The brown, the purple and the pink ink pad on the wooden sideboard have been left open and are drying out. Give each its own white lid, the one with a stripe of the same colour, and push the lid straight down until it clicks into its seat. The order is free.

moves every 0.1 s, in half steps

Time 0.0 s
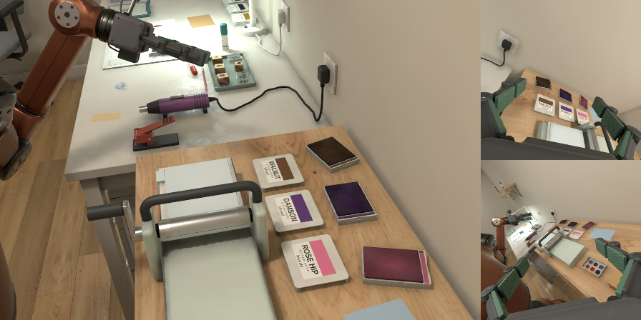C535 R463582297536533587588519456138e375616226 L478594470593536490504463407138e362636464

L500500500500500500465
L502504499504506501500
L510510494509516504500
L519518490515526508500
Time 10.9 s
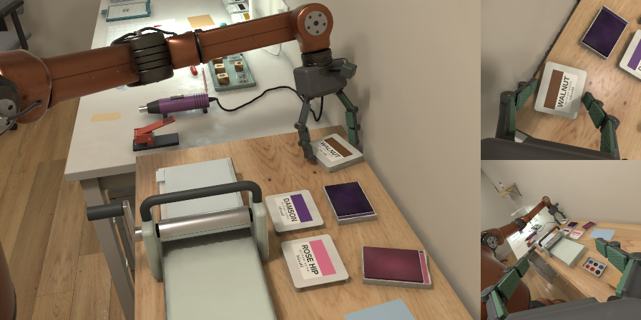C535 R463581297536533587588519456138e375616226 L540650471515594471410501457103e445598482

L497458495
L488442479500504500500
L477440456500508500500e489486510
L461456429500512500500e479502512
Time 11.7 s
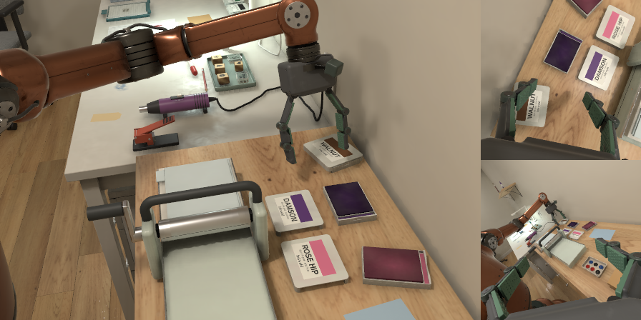C535 R463581297536533587588519456138e375616226 L529639450511595470405501468103e439597485

L441500392498518501500
L441500392498518501500
L442500394497516503500
L451500411499514504500
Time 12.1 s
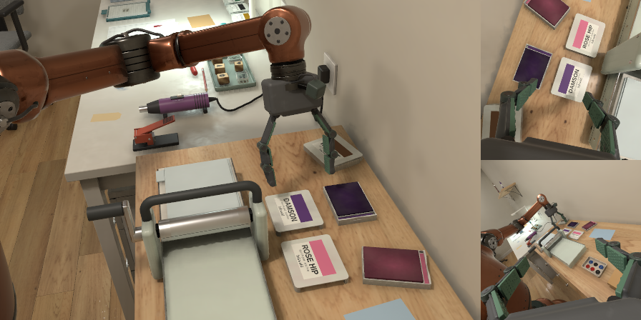C535 R463581297536533587588519456138e375616226 L519639432508595469403501478103e437599486

L464498432498512501500
L478498460
hold
L497500495500502502500
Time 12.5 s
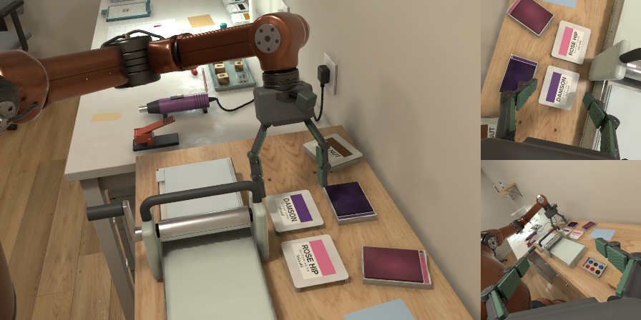C535 R463581297536533587588519456138e375616226 L515638425506595469402501482103e437600485

hold
hold
L500522498
L500544498498502500500
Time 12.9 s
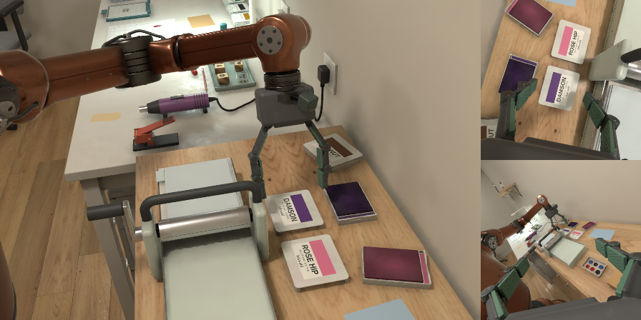C535 R463581297536533587588519456138e375616226 L515639425505595469402500482103e438600485

L500562500e489534493
L500560500e489534493
L498546500
L498530500
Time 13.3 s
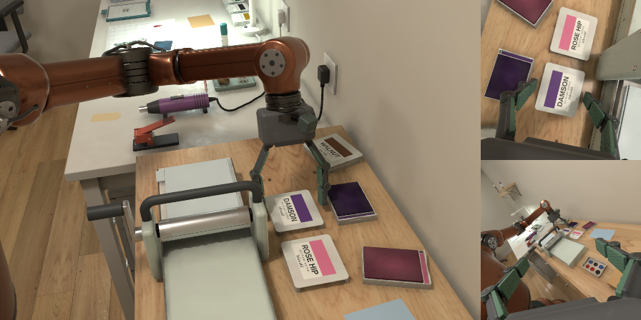C535 R463582297536533587588519456138e375616226 L515649425505595468401500483103e436605484

hold
L500506500
hold
L500500500500500500475
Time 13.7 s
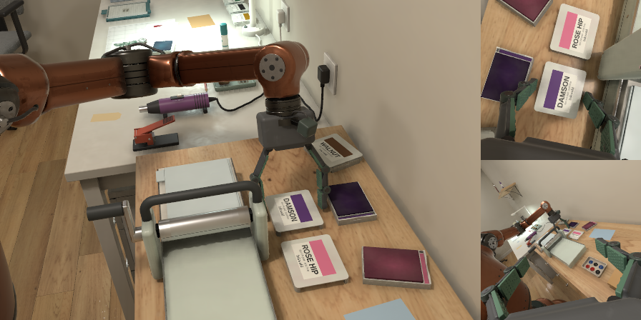C535 R463581297536533587588519456138e375616226 L515651425505595468401500483103e436606484

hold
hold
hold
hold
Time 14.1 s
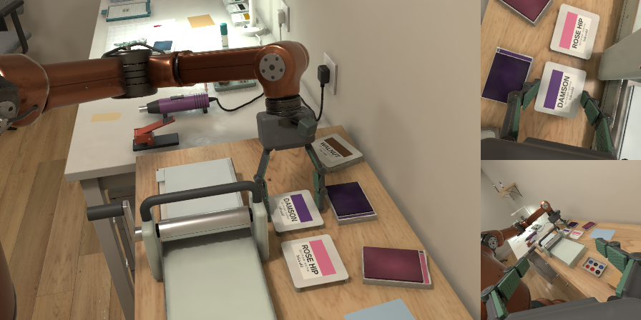C535 R463581297536533587588519456138e375616226 L515651425505595468401500483090e436606484

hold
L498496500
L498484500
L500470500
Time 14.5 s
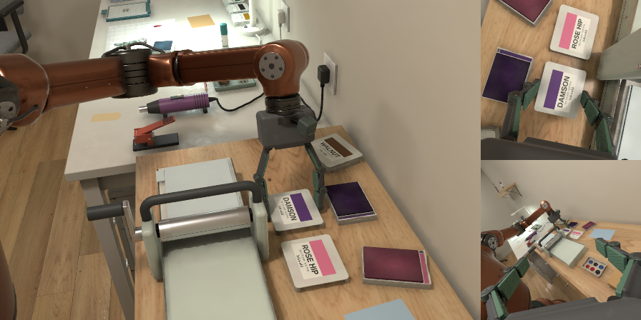C535 R463582297536533587588519456138e375617226 L515650425505595468401500483089e436606484

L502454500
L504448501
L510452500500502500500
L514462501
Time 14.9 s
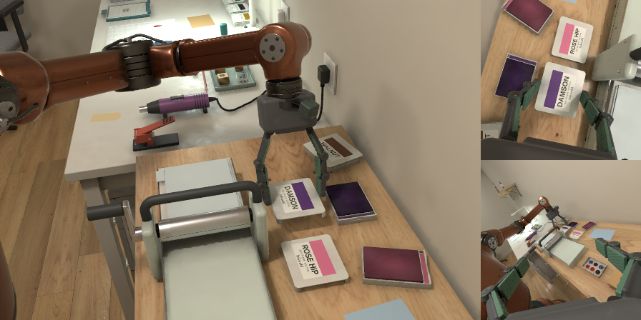C535 R463581297536533587588519456138e375616226 L516642425505595468401500484090e438602485

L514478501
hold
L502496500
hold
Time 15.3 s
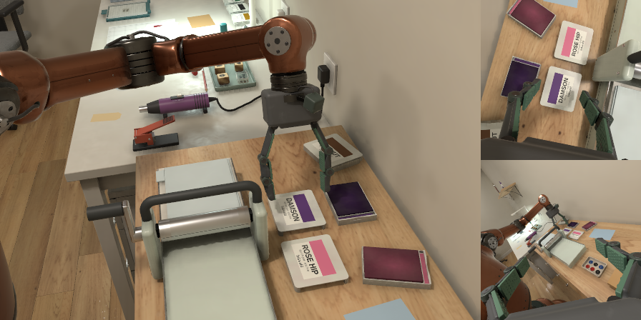C535 R463581297536533587588519456138e375617226 L518640425505595468401500484090e440600484

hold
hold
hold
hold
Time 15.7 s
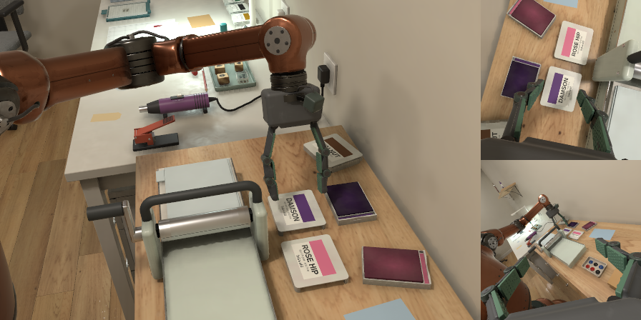C535 R463581297536533587588519456138e375616226 L518640425505595468401500484078e440600484

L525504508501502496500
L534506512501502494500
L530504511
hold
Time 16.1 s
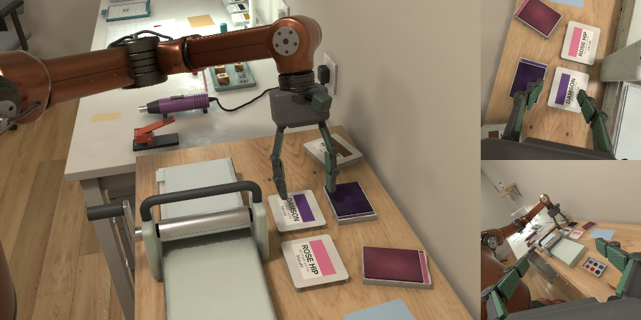C535 R463582297536533587588519456138e375616226 L522641427506595468401502485078e441600483

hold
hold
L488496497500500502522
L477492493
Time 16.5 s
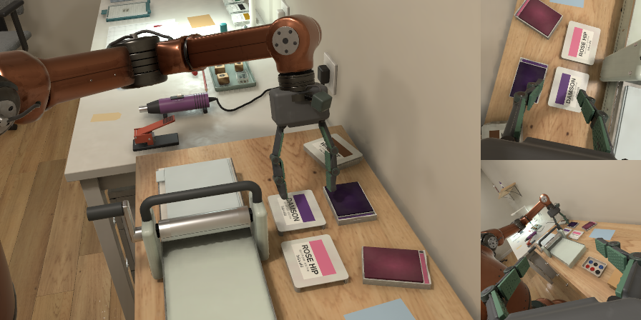C535 R463582297536533587588519456138e375616226 L522640427506595468401502485080e441599484

L467488490501498502500
L467490490501498502500
L477514493
L490540498
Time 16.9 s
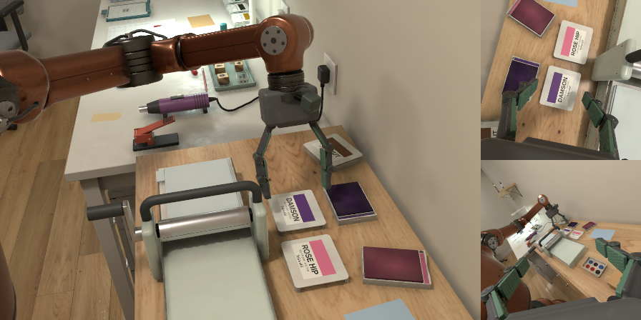C535 R463581297536533587588519456138e375616226 L517640425506595469401501484100e439599485

L498558500
L500558500
L498544500
L498530500
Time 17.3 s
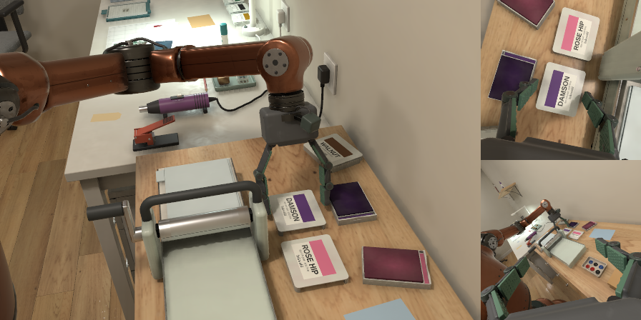C535 R463581297536533587588519456138e375616226 L517650425505595469401500484100e437603484

L500514500
L500506500
hold
L500500500500500500478
hold
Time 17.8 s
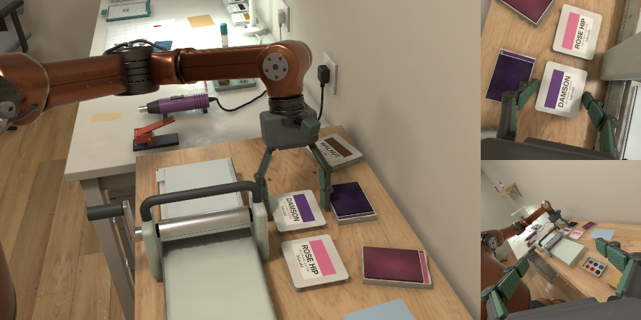C535 R463581297536533587588519456138e375616226 L517651425505595469401500484100e437604484

hold
hold
L498498500
hold
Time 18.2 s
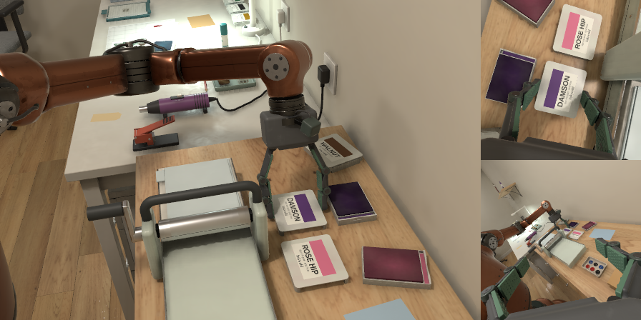C535 R463581297536533587588519456138e375616226 L517651425505595469401500484090e437604484

L498496500
L500484500
L500470500
L500456500
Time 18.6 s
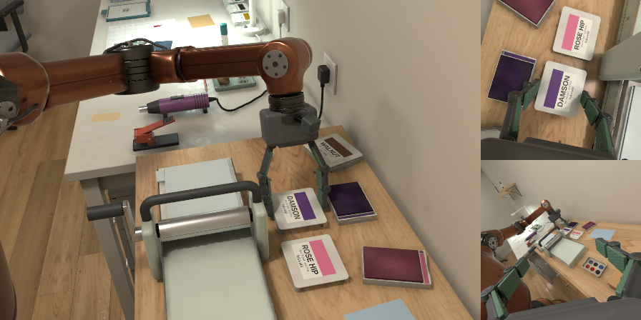C535 R463581297536533587588519456138e375616226 L517649425505595469401500484089e437603484

L500450500
L504452499
L508460500500502500500
L508476502
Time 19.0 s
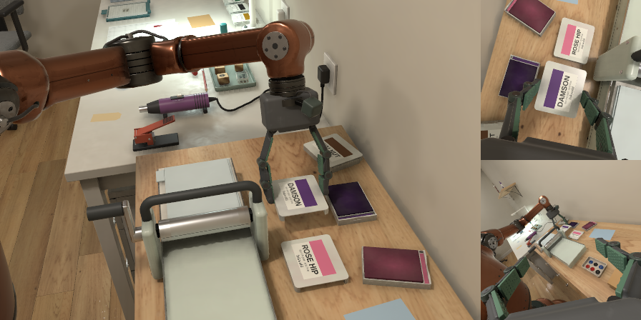C535 R463581297536533587588519456138e375616226 L517641425505595469401500484089e439599485

L504488501
hold
hold
hold
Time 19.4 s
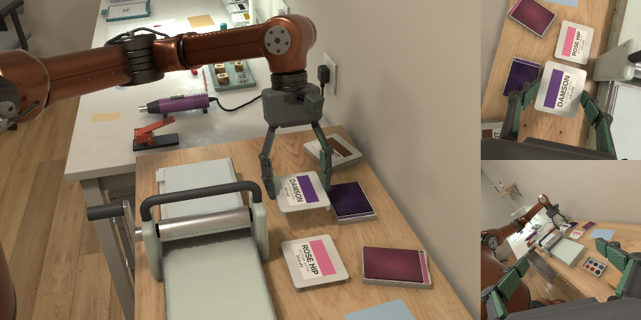C535 R463581297536533587588519456138e375617226 L518640425505595469401500485089e440598485

L527504506500500498500e514506491
L558506514501500496500
L594512522500500492500
L607514525503500488500
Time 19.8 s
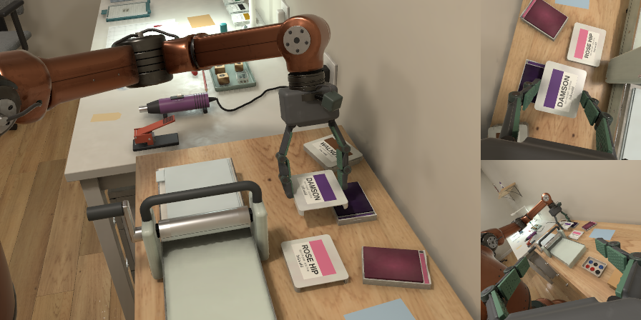C535 R463581297536533587588519456138e375616226 L529641428507595468401502485089e445598482

L597524525503500488500
L574528517502500490500
L545532510502500492500
L520528503
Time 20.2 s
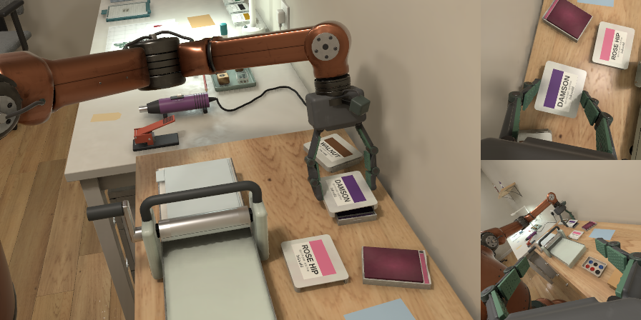C535 R463582297536534587588519456138e375616226 L541646431511595469401507486089e452598478

L506520501
L502510500
L504504501
L506502499
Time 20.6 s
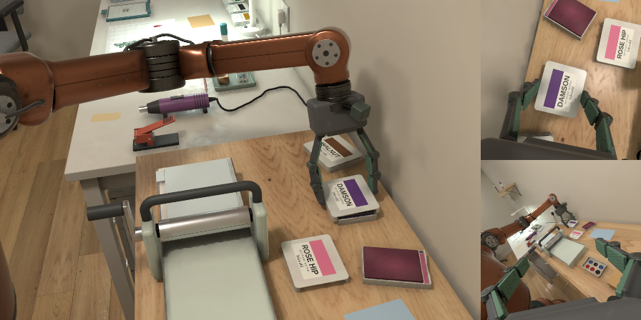C535 R463581297536533587588519456138e375616226 L542648431512595470401508486089e452599477

L506502499499500504500
L506502499498500508500
L504504499497500512500
L503506497497500512500
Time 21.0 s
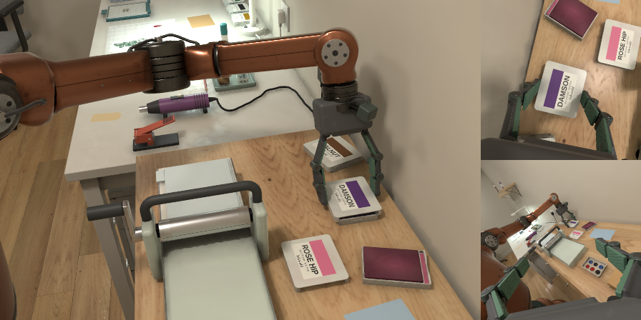C535 R463581297536533587588519456138e375616226 L543649430507595469401503486089e455599475

L501510496
L500514498
L498518500
L498522500
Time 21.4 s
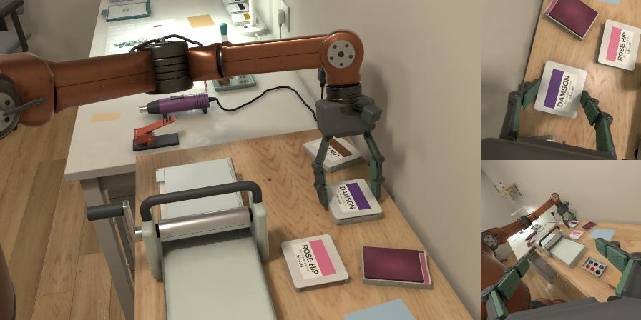C535 R463581297536533587588519456138e375616226 L543650430505595468401501486089e457599474

hold
hold
L498512500
L498504500
L498498500
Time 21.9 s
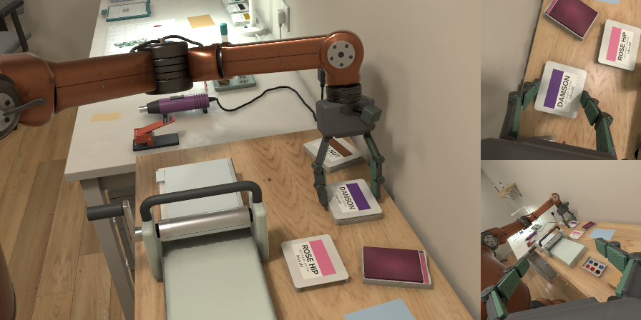C535 R463582297536533587588519456138e375617226 L543650430505595468401500486089e457599474

L498492500
hold
hold
hold
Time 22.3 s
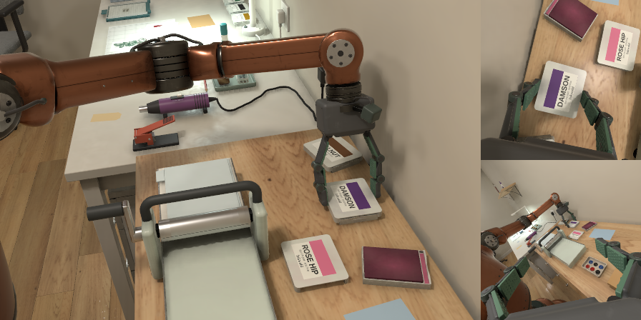C535 R463581297536533587588519456138e375616226 L543649430505595468401501486089e456599474

hold
L500500500
L500504500
hold
L500504500500500502511
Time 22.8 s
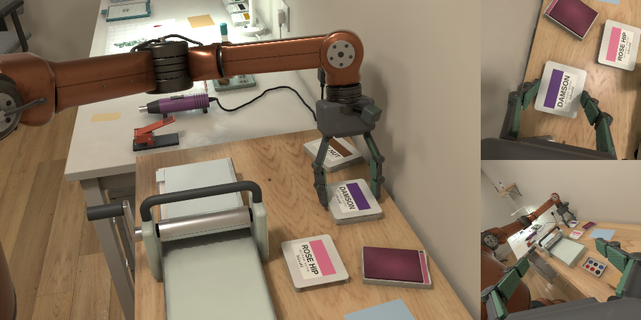C535 R463581297536533587588519456138e375616226 L543650430505595468401501486089e456599474

hold
hold
hold
L498496500
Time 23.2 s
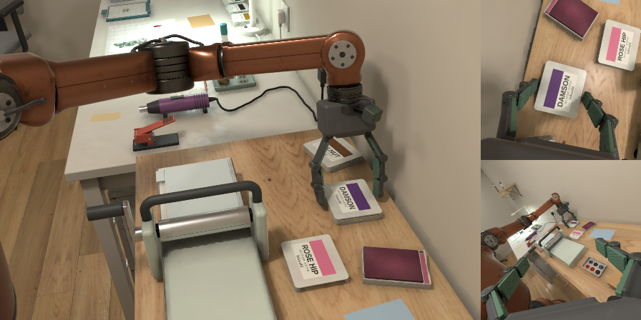C535 R463581297536533587588519456138e375616226 L543650430504595468401500486100e457599474

L498478500
L497458495e504488501
L489442477
L476438451500498500503
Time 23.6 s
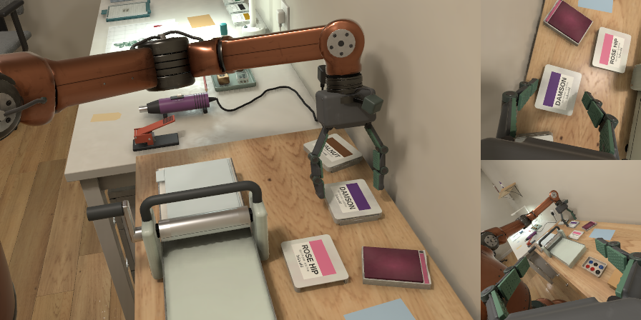C535 R463581297536533587588519456138e375616226 L542643428505595468401500486100e457597474

L459454421
L447474400500498500500
L442492386500498500500e501516494
L441498382e509518488
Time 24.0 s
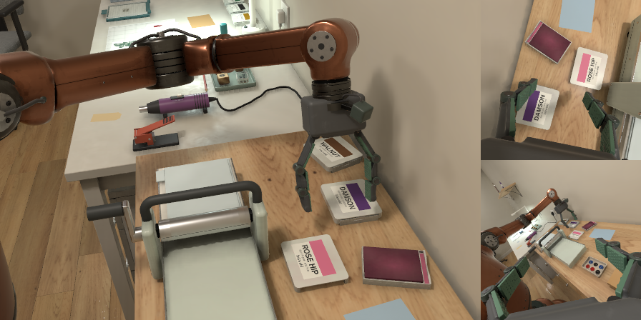C535 R463581297536533587588519456138e375616226 L533638411506595469401501484103e457596475

L442500380498498501500e514522483
L441500384498498501500e517518481
L451498402
L464498426498498501500
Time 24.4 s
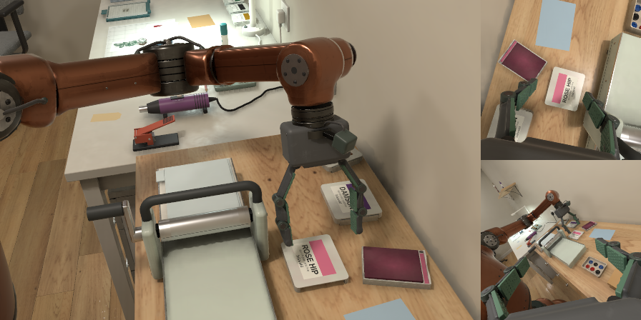C535 R463581297536533587588519456138e375616226 L525639394506595469401500483103e459599472

L479500458
hold
hold
hold
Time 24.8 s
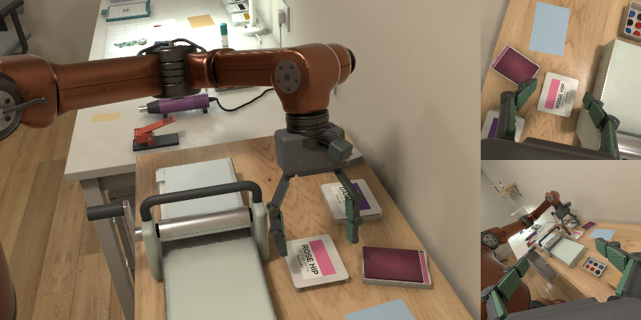C535 R463581297536533587588519456138e375616226 L522639389505595468402500482103e461600470

hold
L497522497498502500500
L495544497
L495562497
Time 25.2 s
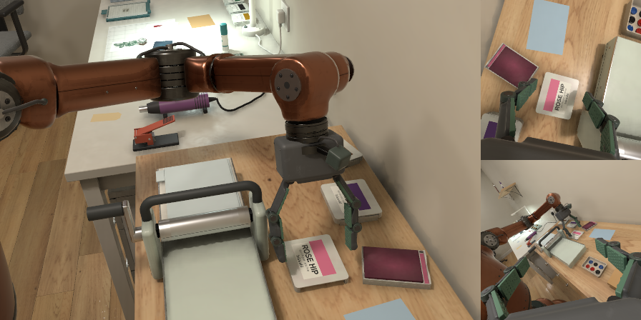C535 R463581297536533587588519456138e375616226 L521643389505594467401499483103e460601470

L498560500
L500546500
L500530500
hold
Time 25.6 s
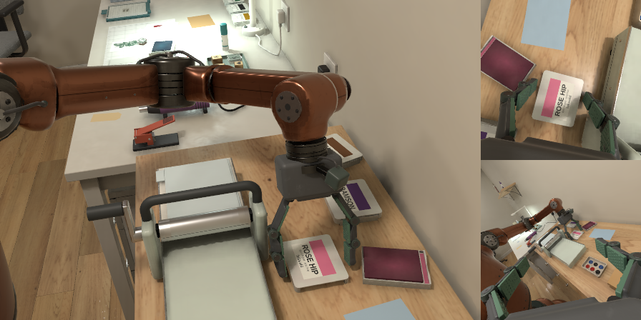C535 R463581297536533587588519456138e375616226 L522651388505594467401500483103e458605470

hold
hold
L498500500500500500475
hold
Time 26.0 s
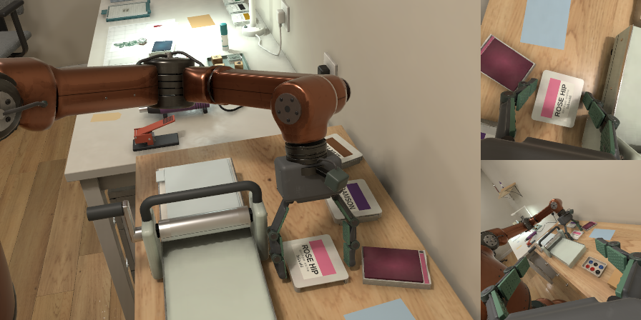C535 R463581297536533587588519456138e375616226 L521651388505594467401500483102e458606470

hold
hold
hold
hold
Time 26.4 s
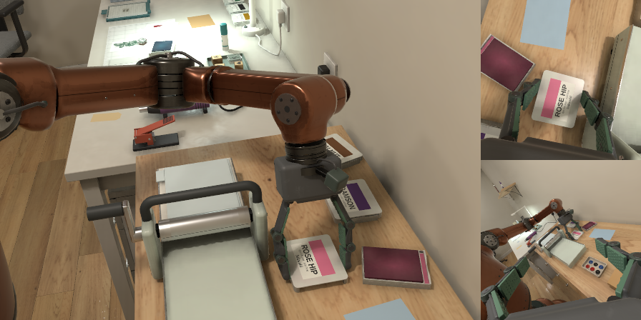C535 R463581297536533587588519456138e375616226 L521651388505594467401500483090e458606470

L500496500
L500484500
L500472500500498500500e504494499
L500468500500490500500
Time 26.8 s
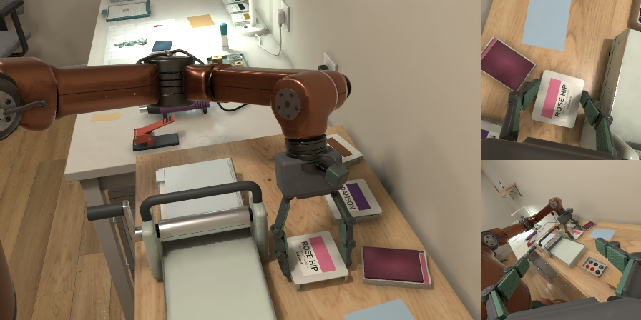C535 R463581297536533587588519456138e375616226 L521648388505594467402499482089e458605470

L500472500500480500500
L504474501500468500500
L506474501500462500500
L510474500500458500500
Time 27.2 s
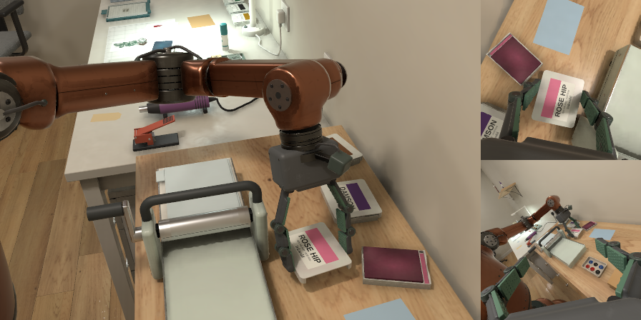C535 R463581297536533587588519456138e375616226 L522645389510594469406499467089e458603471

L512476501500456500500
L516480500500456500500
L520484501500456500500
L525488500500458500500e512498491
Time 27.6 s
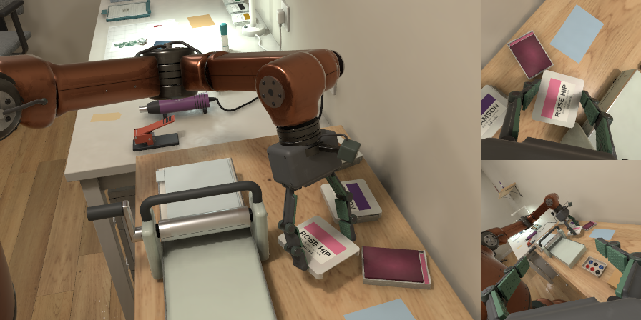C535 R463581297536533587588519456138e375616226 L525641389519594473419499441089e459601471

L525490500500458500500
L527494500500458498500
L524496502500458498500
L522498501500462498500
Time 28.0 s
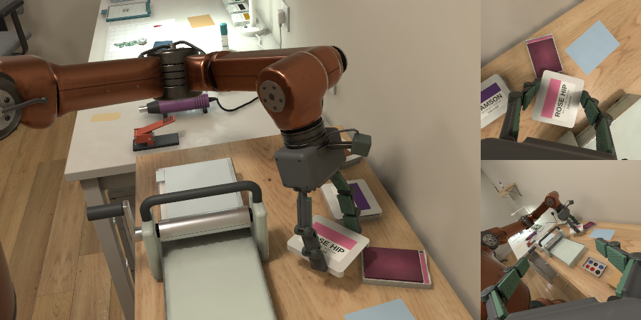C535 R463581297536533587588519456138e375616226 L530640389526594479437500423089e461601469

L516498502500468500500
L510498500500480500500
hold
hold
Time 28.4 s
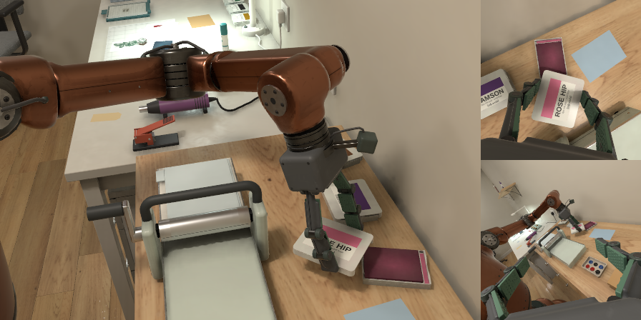C535 R463581297536533587588519456138e375616226 L532640389528594482446500416089e463600468

hold
L519502496502490500500
L543504491504480499500
L569506487504470499500
L582508484505464497500e553508440
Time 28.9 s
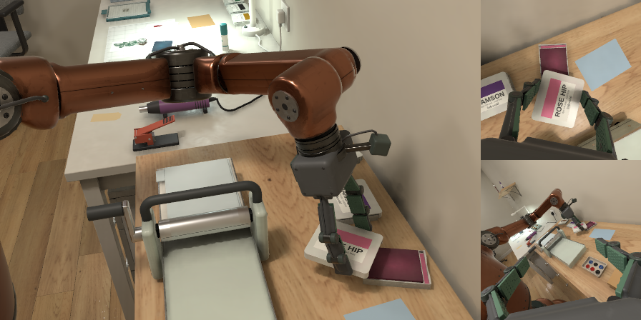C535 R463581297536533587588519456138e375616226 L538641387529595486454501411089e467600464

L588510485507460497500e555512431
L585514487507460496500
L572520492507464496500
L554524498505470495500
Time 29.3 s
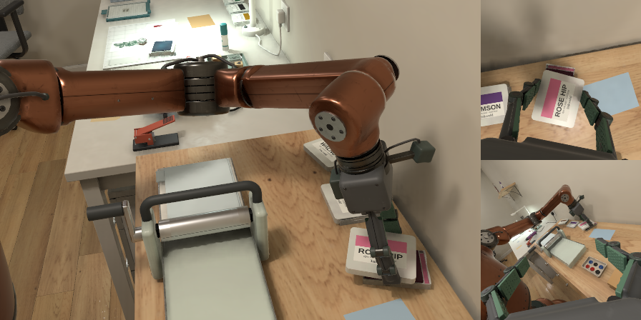C535 R463581297536533587588519456138e375616226 L552643385532595497476505403089e476602452

L530526503503480497500
L514524503
L503520505
hold
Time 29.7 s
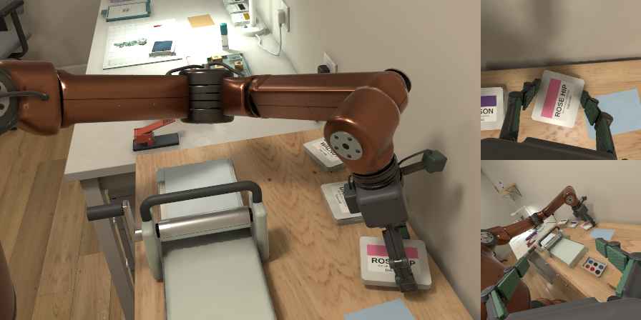C535 R463581297536533587588519456138e375616226 L556648386533594501485507401089e478603449

L501504506
L501500506
L501502506496500501500
L501502506491500502500
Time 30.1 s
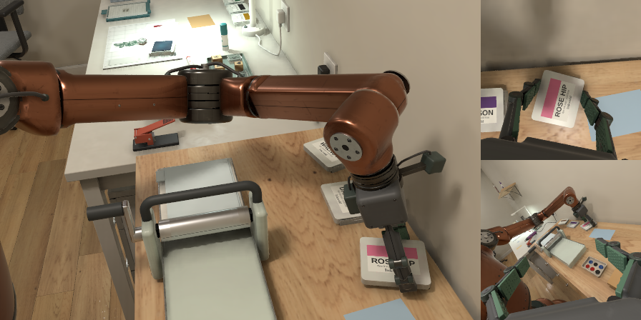C535 R463581297536533587588519456138e375616226 L556648386533594501484506401089e477604450

L503504505487500501500
L503508503487500501500
L504512501
L500516500
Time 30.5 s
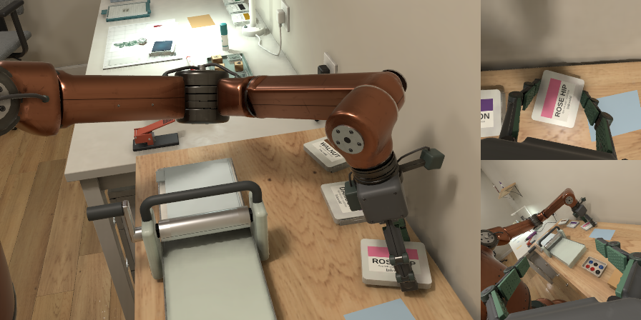C535 R463581297536533587588519456138e375616226 L557650387532594494485499401089e475605451

L498520500
L498524500
L498526500
L498522500
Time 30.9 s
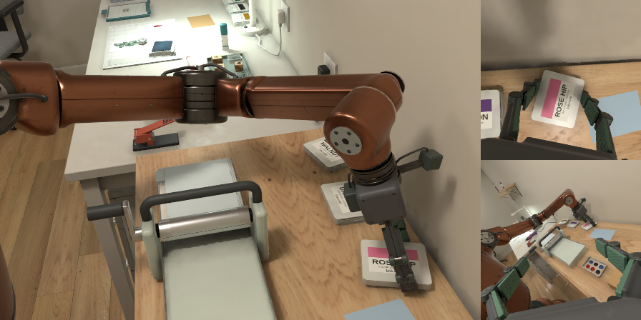C535 R463581297536533587588519456138e375616226 L557650387533594494485499401089e475605452

L498514500
L498506500
L498498500
L498494500
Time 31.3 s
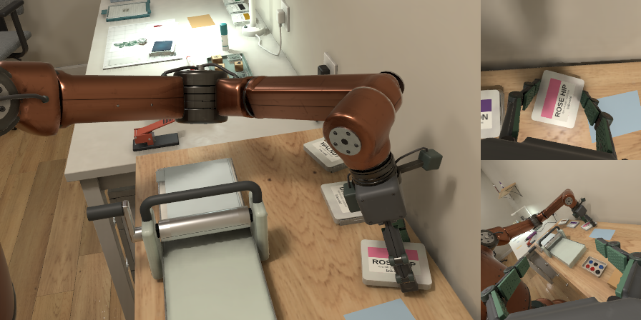C535 R463582297536533587588519456138e375616226 L557650387534594494485499401089e475605452

L498492500
L500494500500500502500
hold
hold
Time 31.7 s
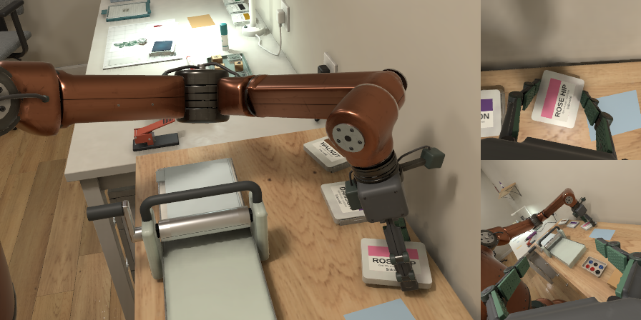C535 R463581297536533587588519456138e375616226 L557649387532595494484499401089e476604451

hold
L498502500
L498504500
L498506500
